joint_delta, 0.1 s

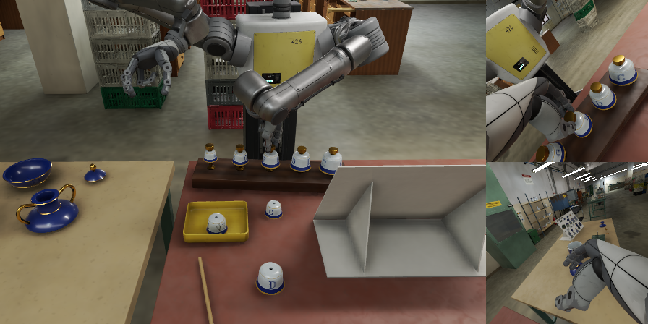R joints 143 97 -123 132 -119 95 -18, 515 -428 1182, 76 -5 -65, -6 -100 0, 63, tips 12 11 134, 26 90 135, 7 91 135, -11 44 71. L joints 106 11 -101 62 -42 101 33, 480 -110 984, -1 -1 -100, 87 -50 -1, 16, tips 16 -32 134, 26 -65 136, 6 -64 136, -11 -46 60. Torso joints 677. Base. Camera 1397 -293 1505, -84 9 -53, 12 99 -1

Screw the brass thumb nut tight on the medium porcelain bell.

R500500500500500499499501t500500500i500500500r500500500 L538465496507399546290485t498474490i496520491m500508497r500500500 B500500500
